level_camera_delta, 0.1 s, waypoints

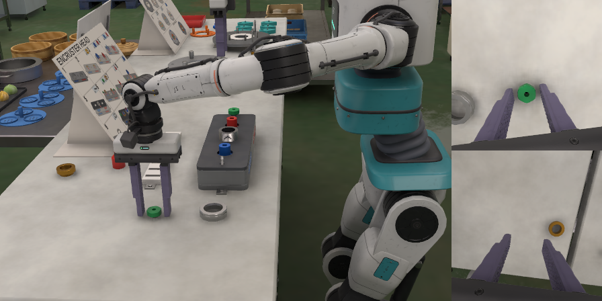R -31 460 1803, 0 100 0, 10 0 99, 55. L -178 617 1101, 0 100 0, -99 0 10, 46. Base. Camera 633, -2 41 91, 100 4 0

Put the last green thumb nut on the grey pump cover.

R500500500500502500500 L500499500500500500479
